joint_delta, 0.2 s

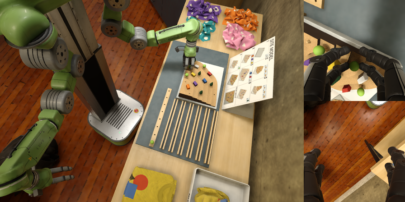R joints 62 -22 96 42 112 158 -8, 268 -549 222, 0 0 -100, 54 84 0, 126, tips 18 -74 147, 18 74 147, -18 74 147, -18 -74 147. L joints 37 -18 56 71 71 -137 -35, 429 363 89, 19 -25 -95, -54 78 -32, 17, tips 19 17 146, 18 -17 146, -18 -17 146, -18 17 147. Torso joints 772. Base. Camera 608 -349 1028, -22 37 -90, 84 55 1

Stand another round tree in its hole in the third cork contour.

L499500499501499501499514t500509500i500491500m500493499r500507499 B500500500
